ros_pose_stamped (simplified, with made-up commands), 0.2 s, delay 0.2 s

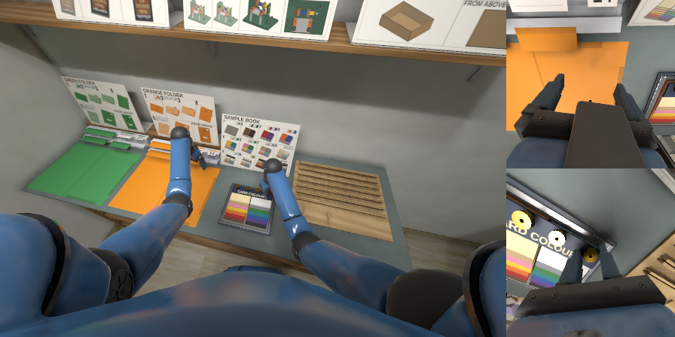R 519 -55 48, 0 0 -100, 53 -85 0, 33. L 635 339 112, 8 -1 -100, -36 -93 -2, 94. Base. Camera 103 4 833, 58 3 -81, 6 -100 0
right_pose: {position: {x: 0.5188, y: -0.0548, z: 0.0475}, orientation: {x: 0.961, y: 0.276, z: 0.001, w: 0.001}}
right_gripper: {position: 0.0333}
left_pose: {position: {x: 0.6348, y: 0.3394, z: 0.1116}, orientation: {x: -0.982, y: 0.185, z: -0.039, w: 0.002}}
left_gripper: {position: 0.0940}
base: {forward: 0.0000, left: 0.0000, turn_left: 0.000}

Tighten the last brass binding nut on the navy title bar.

right_pose: {position: {x: 0.5193, y: -0.0547, z: 0.0470}, orientation: {x: 0.944, y: 0.330, z: 0.001, w: 0.001}}
left_pose: {position: {x: 0.6349, y: 0.3392, z: 0.1115}, orientation: {x: -0.982, y: 0.185, z: -0.039, w: 0.002}}
